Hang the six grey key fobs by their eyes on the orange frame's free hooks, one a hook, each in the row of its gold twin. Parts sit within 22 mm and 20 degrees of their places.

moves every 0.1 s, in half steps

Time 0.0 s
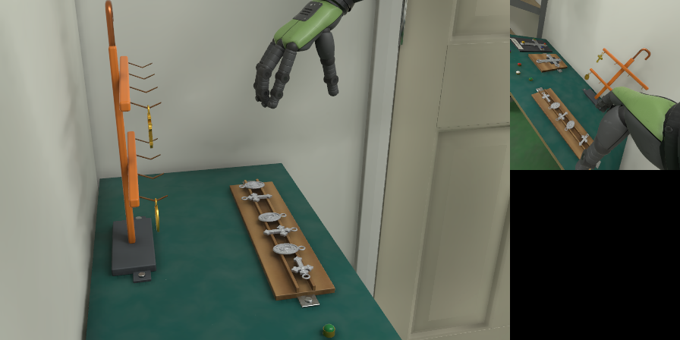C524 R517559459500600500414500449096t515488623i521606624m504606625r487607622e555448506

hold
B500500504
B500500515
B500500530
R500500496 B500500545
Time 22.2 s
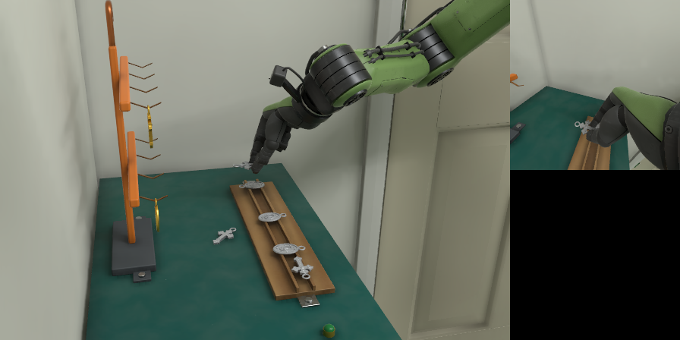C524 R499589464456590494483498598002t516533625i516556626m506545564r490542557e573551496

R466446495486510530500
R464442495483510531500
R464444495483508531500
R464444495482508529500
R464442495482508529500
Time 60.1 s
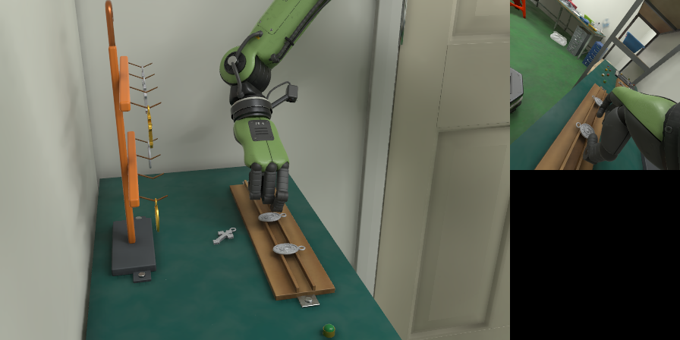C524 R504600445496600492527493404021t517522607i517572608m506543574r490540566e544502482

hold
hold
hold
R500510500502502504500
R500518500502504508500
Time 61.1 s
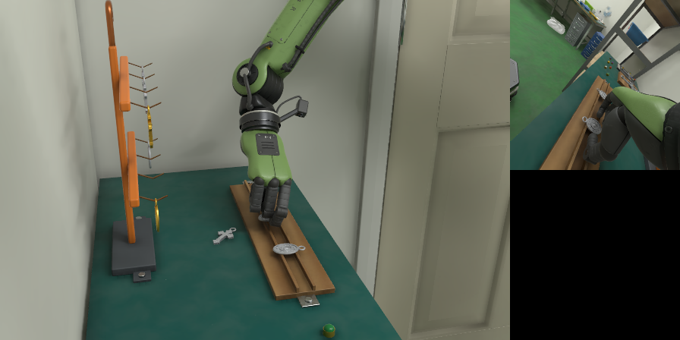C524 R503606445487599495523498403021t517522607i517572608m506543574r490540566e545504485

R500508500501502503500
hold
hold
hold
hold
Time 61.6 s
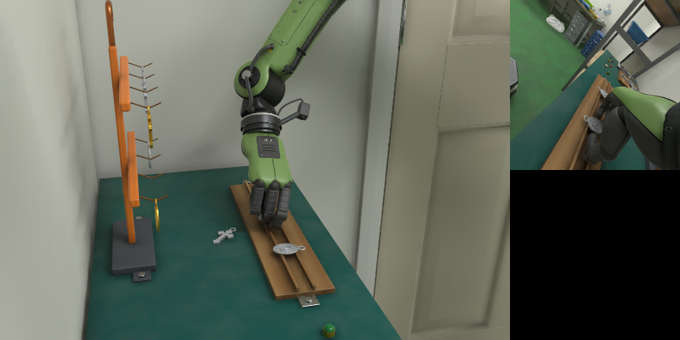C524 R503607445486599495522498403021t517522607i517572608m506543574r490540566e546505485

hold
hold
hold
hold
hold
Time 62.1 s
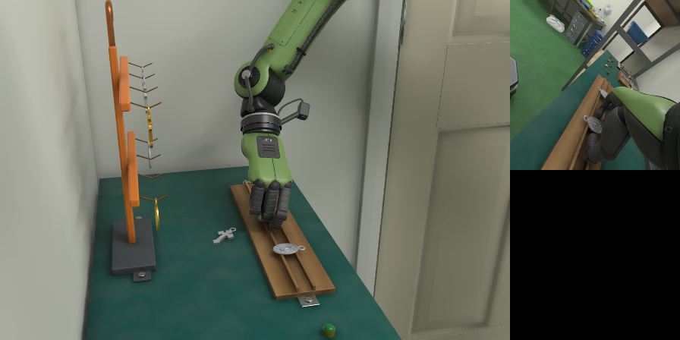C524 R503607445486599495522498403021t517522607i517572608m506543574r490540566e546505485

hold
hold
Rt500501500i500499500
Rt501505500i501495500
hold
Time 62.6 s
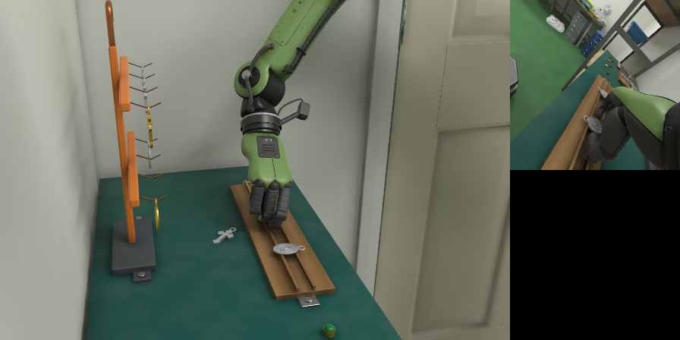C524 R503607445486599495522498403017t517524607i517569608m506543574r490540566e546505485

Rt500504500i501495500
Rt500502500i501495500
Ri500495500
Rt500502500i500497500
Rt500500499i500498499m500500499
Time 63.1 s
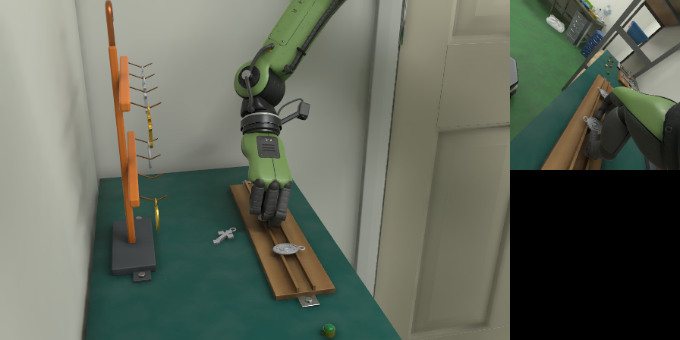C524 R503607445486599495522498403012t517527607i518564609m506543574r490540566e546505485

Rt500502498i501497497m500500497r500500497
Rt500503498i501496497
Rt500505498i501495498m500500497r500500497
R503498499t500504499m500500497r500500497
R503492499499498497500m500500497
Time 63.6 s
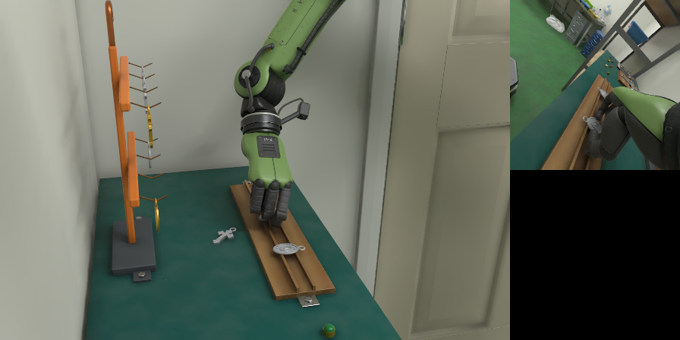C524 R504607445486599495523498403010t517528606i518564607m506544570r490540562e546505485

R500486500499496495500m500500497r500500497
R500478500497494489500m500500497r500500497
R500472500497494486500
R497468501497494486500m500500497r500501497
R500476500498494492500
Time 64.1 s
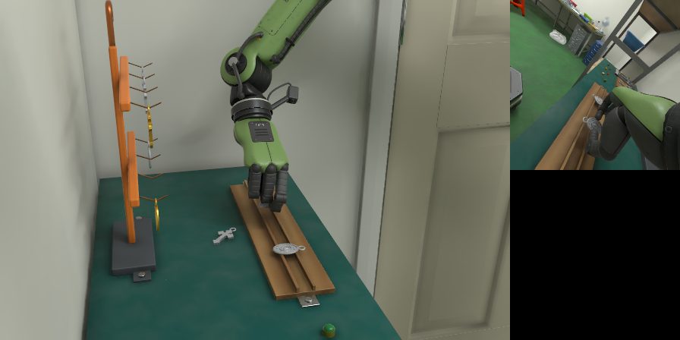C524 R504600445496600492527493404010t518529607i518564608m506544566r490541557e544503483

Rm500500497
R500498500m500501498r500501499
hold
hold
hold
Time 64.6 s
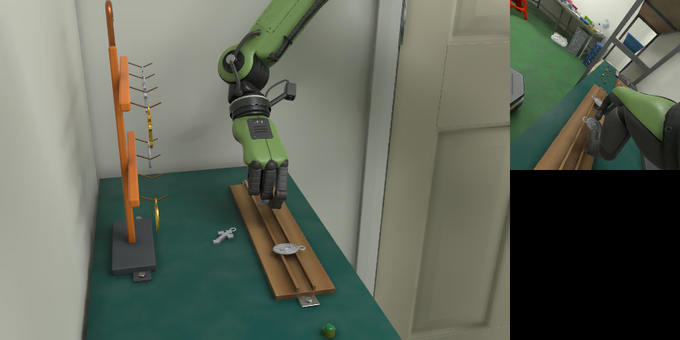C524 R504600445497600492528493404010t518529607i518564608m506545563r490542556e544502482

R500498500501502498500
R495490497500504496500
R488486493499508495500
R481492489499518497500
R474504485500528500500
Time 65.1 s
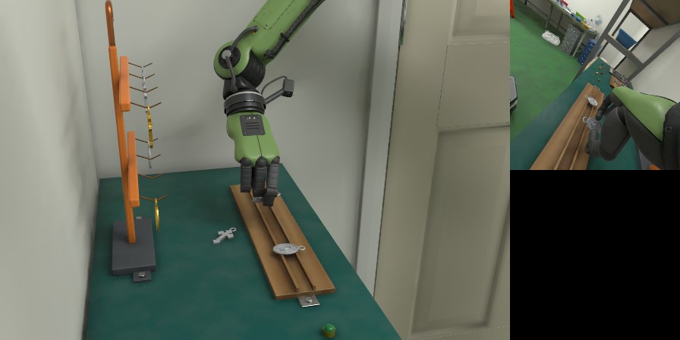C524 R501598444499600492518492402010t518529607i518564608m506545563r490542556e544502482

R472510481502534501500
R470512480502538501500
R469510482501538503500
R468510483501538503500
R471510483498538503500
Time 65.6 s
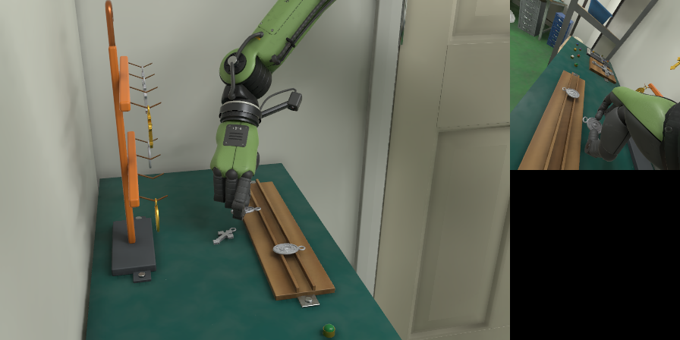C524 R492601439495600494483493402010t518529607i518564608m506545563r490542556e544504483

R473508484496538502500
R474506485496538502500
R473506484496538502500
R476506486493538503500
R477504488492538502500
